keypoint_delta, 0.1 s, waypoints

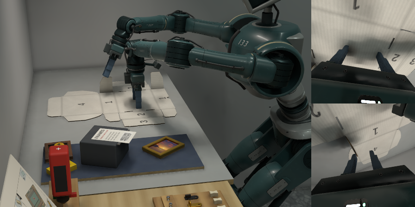R -202 613 1835, -40 87 -29, 18 -24 -95, 38. L -79 690 1734, 0 100 0, 16 0 -99, 84. Base. Camera 1505, 0 38 93, 100 1 0

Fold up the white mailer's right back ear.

R499523494507503489507491483 L499510500503500495501500504 B499500500
